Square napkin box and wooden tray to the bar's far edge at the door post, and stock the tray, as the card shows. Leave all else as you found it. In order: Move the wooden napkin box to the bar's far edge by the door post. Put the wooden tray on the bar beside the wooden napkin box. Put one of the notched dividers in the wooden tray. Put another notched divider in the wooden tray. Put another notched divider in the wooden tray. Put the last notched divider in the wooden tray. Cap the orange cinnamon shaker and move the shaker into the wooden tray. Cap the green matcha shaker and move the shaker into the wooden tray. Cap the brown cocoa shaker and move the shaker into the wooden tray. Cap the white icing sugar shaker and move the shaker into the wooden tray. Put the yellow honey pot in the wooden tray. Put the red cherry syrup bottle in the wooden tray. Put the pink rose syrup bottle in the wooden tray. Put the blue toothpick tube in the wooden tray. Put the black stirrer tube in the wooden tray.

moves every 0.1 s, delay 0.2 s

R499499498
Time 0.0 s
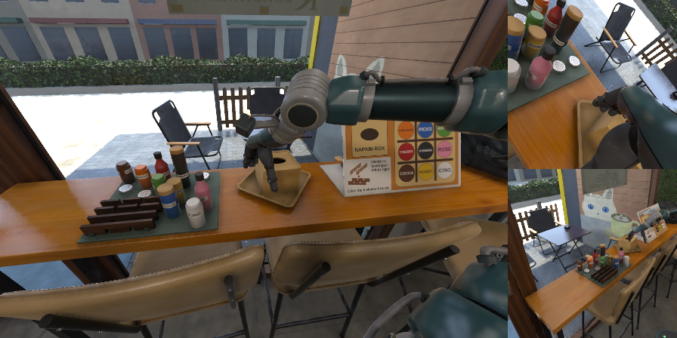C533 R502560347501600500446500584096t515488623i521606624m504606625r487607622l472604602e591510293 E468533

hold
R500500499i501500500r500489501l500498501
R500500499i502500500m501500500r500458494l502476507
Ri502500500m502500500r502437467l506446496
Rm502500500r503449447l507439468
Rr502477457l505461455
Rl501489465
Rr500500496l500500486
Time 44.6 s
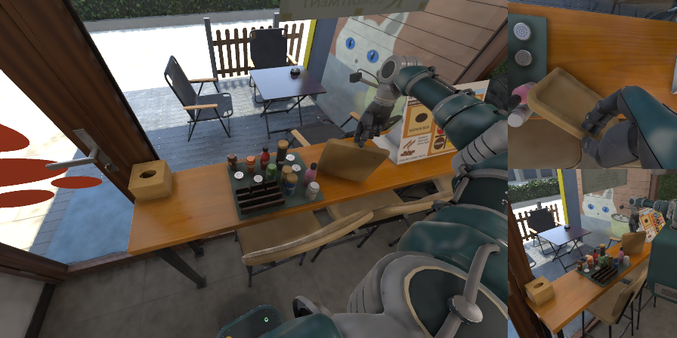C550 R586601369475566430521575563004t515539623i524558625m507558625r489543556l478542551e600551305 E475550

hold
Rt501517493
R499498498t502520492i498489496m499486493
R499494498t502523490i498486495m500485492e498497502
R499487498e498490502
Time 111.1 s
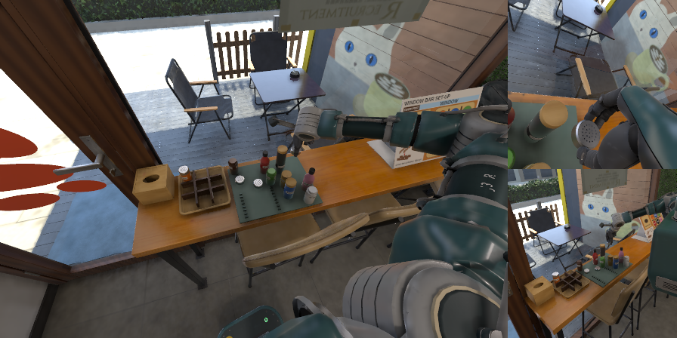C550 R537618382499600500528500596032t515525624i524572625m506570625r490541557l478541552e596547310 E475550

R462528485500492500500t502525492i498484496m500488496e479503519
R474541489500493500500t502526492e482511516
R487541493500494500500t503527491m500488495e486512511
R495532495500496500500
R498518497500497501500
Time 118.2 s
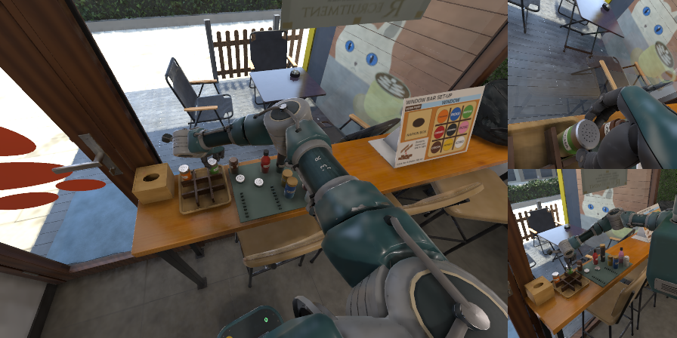C550 R457637382503600501542498591036t515522624i524574625m507571625r490543556l478542551e518559334 E475550

R508479497500492500500i500503500r500498506l501498505e519483504
R516480495500486501500r500499504l501499504e533481505
R530487491500484501500r500500503l501498504
R540495488499484501500r500501504l500500504
R547505485499485500500l500500504
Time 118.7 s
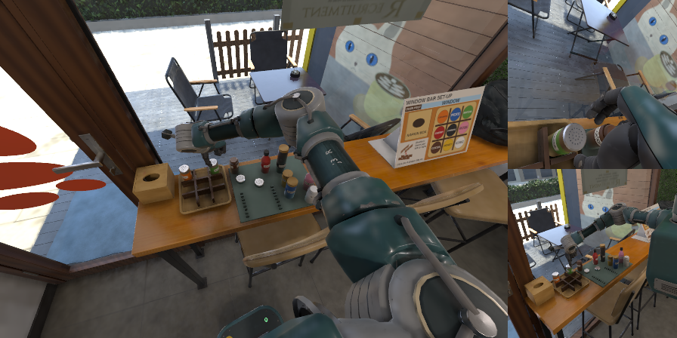C550 R460631381503600501532498595050t515515624i524579625m507580625r490540561l479539555e526553336 E475550

R548508485500487501500
R548513485500488501500r500500502
R547516485499488500500e549501488
R545520486499487500500r500499501e546501485
R542522487499486501500
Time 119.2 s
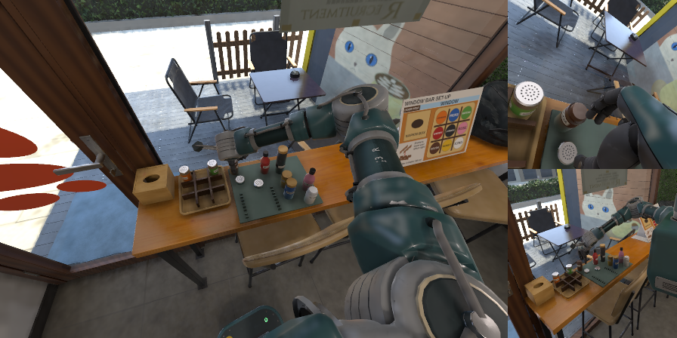C550 R482634376501600502507498600050t515514624i524579625m507580625r490541565l478539559e555552334 E475550

R534524489500485501500
R525526491500485501500
R513522495500488500500
R505515498500492500500
R500508498
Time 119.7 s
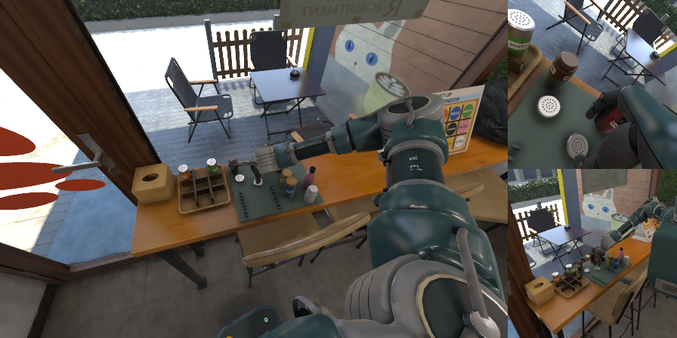C550 R500642371500600501484499599050t515514624i524579625m507580625r490540566l478539560e574553326 E475550

R500502499
hold
hold
R500506499
R501512500
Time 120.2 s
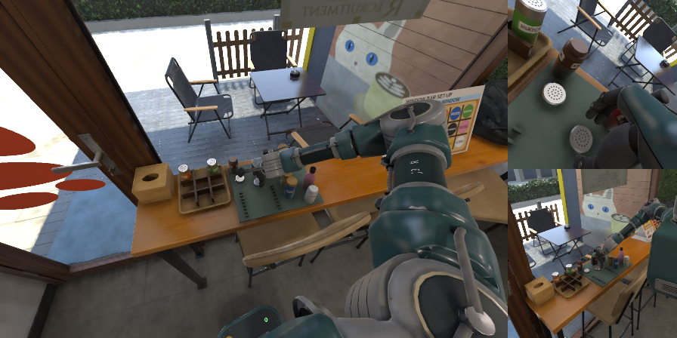C550 R503648370500600501474499597050t515514624i524579625m507580625r490540566l479539560e576554326 E475550

R501514499e493506503
R500511499
R499506498
hold
R500499499
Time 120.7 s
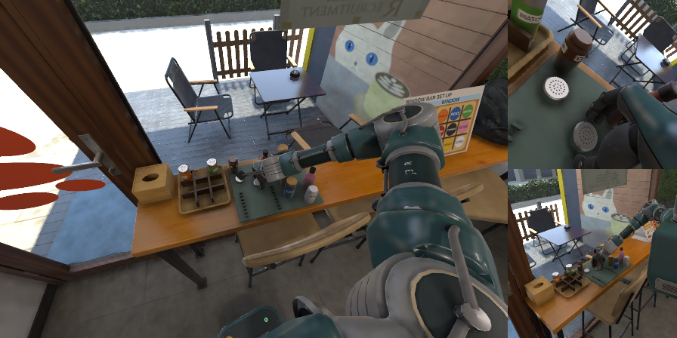C550 R504653371500600501475499597050t515514624i524579625m507580625r490540566l479539560e574557326 E475550

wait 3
Rt500506500i500495500m500494500
Rt500511500i500489500m500489500
Rt500504500i499499500m500498500
Rt501515497i499493499m500493498r500500498l500500498
Rt503528491i498486496m499488495r500500497
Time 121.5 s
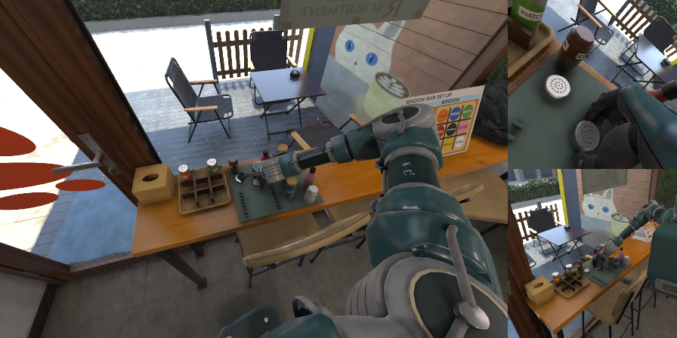C550 R504654371500600501475499597040t515519624i524574625m507574625r490540566l479539560e574557326 E475550

Rt504538485i498479494m499481493l501500497
R499494499t504535486m499483494r500500497
R499483499500499500500t503528491i498482496m500487496r500500497l501501498
R497470500500496500500t503523493i498484497m500490497l501501498e512490494
R494458502500493500500r500500497l500500498e513487493
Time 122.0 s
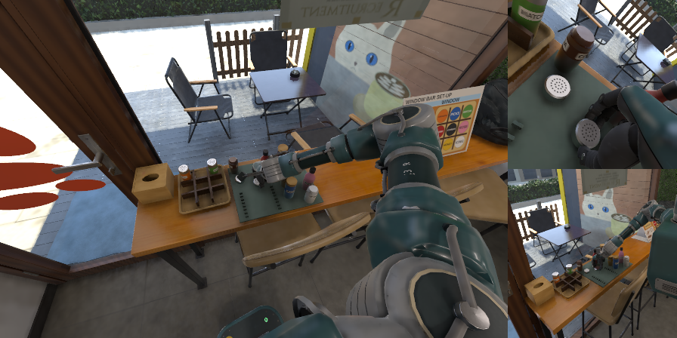C550 R504654371500600501475499597031t515526623i524573625m506570624r490540563l479539557e574557326 E475550

R487454507500491500500t503523493i498485496l500500498
R478456513500489500500t503522494i498486497m500491498r500500497l500500498
R467466519500489500500t503521494i498487497m500492498l500501498
R460476524500489500500t503520494r499501498l500501498
R457488526500490500500m500493497e461490518
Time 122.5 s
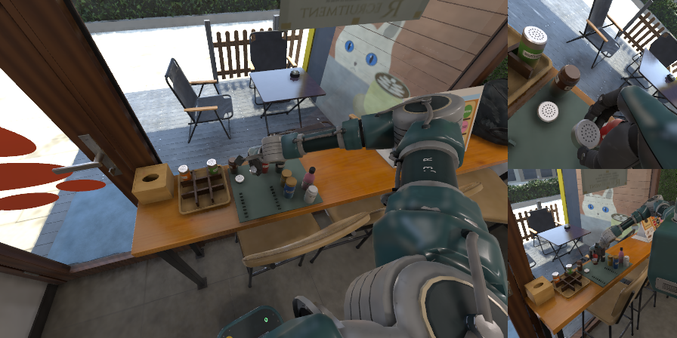C550 R500637373500600501465499594031t514525624i524572625m506570624r491540559l479540554e577549325 E475550

R459496525500491500500l500501499
R467504519501492500500t502524493i498485497m500491497r500502499
R480510511501493500500t503529490i498482495m500488496
R492511504501495500500t504533487i498480494m500486495
R498507500t504530490i498482495m500488496r500501499
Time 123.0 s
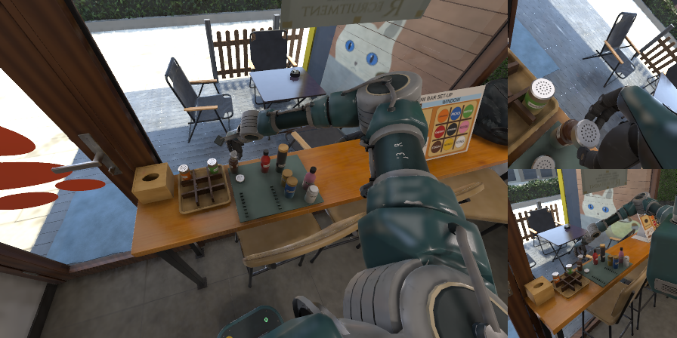C550 R479628386500600500447500585032t515525624i524572626m506570624r490541557l478542551e560545332 E475550

Rt503522494i498486497m500492498l500500499
hold
Rt503521494i498487497m500493498
R500502498500499501500t502519495i498488497m500493498
R502507498499499502500t502518495
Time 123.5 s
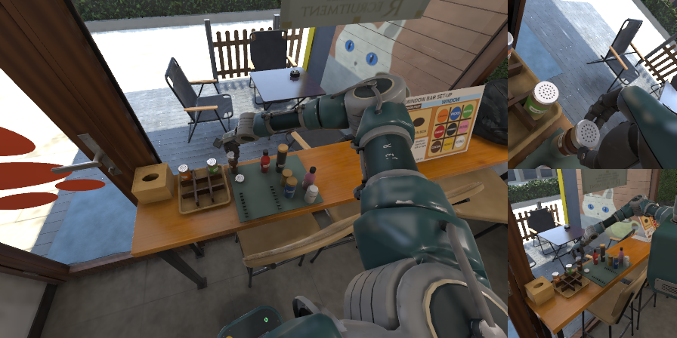C550 R477632388500600500443500582032t514525624i524572626m506570625r490543555l478542550e557547333 E475550

R503511498
R501512498500500501500t503520495
R499508498t503522494i499487497m500492497
R499504498i499486496
R499500498t503523493
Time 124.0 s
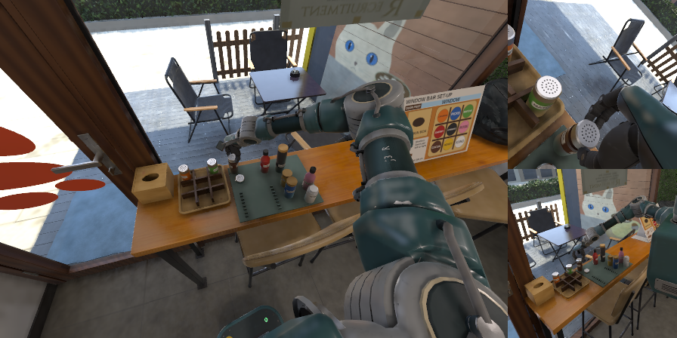C550 R477636388498600500442499582032t514524624i523572625m506570625r490543555l478542550e557549333 E475550

hold
hold
R499503498t503524493i498486497m500491498
R499505498
R500507498t504526492i497485496m500490497
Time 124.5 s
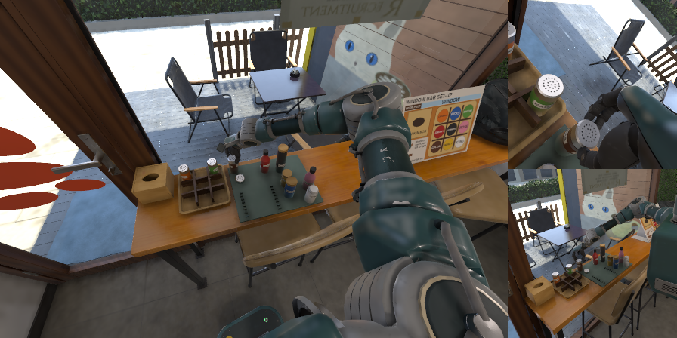C550 R477637388498600500442499582031t514524624i524572625m506570624r490543555l478542550e557550333 E475550

R500509498t504529490i497483496m500489496
R500509498t505532488i497481495m500487495
R500506498t505534487
R500495498i498481495
R500482498t505533488m500488496e504487500
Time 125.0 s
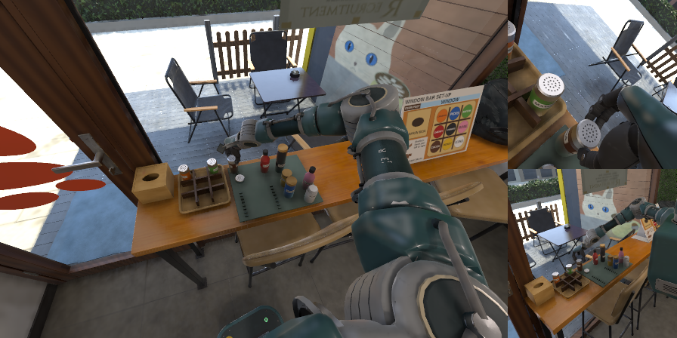C550 R477638389497600500442498582031t514524624i523571625m506569624r490543555l478542550e556551334 E475550

R499472498t504529490i498482495m500490496
R499470497t503523493i498485496m500492497
R501482496t503517496i498488498m500495499
R500492498t503519495i498487497m500494498
Rt503522494i498486497m500493498
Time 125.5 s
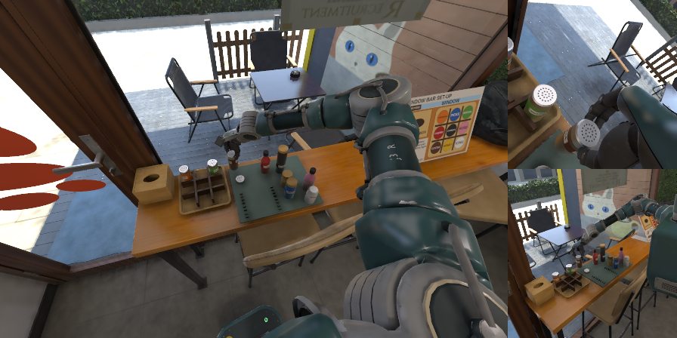C550 R477629387498600500442499582031t514525624i524572625m506570624r490543555l478542550e559547333 E475550

Rt503525492i498485496m500491497
Rt503527491i498483495
Rt503528490m500489496
Rt504530490i498482495
Rt504530489i498481495m500488496
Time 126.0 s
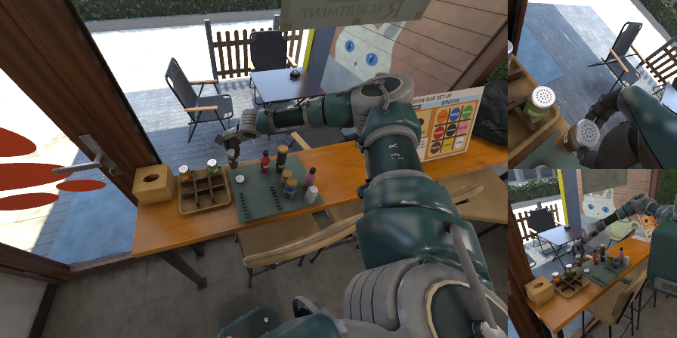C550 R477629387498600500442499582031t515525624i523572625m506570625r490543555l478542550e559546333 E475550

R499496498t504528490i498482495m500489496
R498487497500498500500t503525492i498484496m500491497
R494477493500496500500t503522494i498486497m500493498
R486470485500494500500t503520494m500494498e499485499
R477469475500492500500t503519495i499487497e494482500
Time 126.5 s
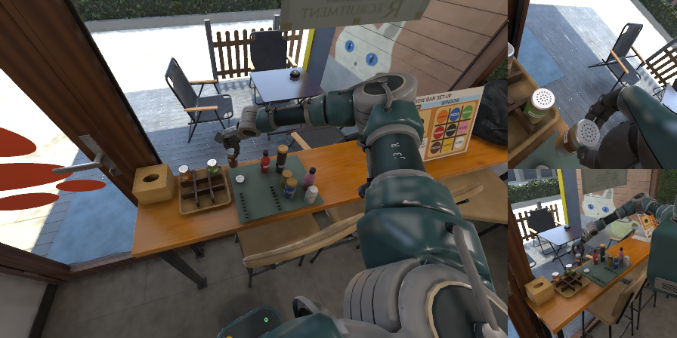C550 R477627387498600499441499581031t515525624i523572625m507569624r490543555l478542550e560545332 E475550

R469475468500492500500t502517495i499488497m500495498
R465483464500493500500m500495499
R463491463500495500500t502518495i498487497m500494498l500500501
R463494462500495500500t503524493i498484496m500491498e477496505
R463498462500495500500t503526492i498483496m499490497e474497505
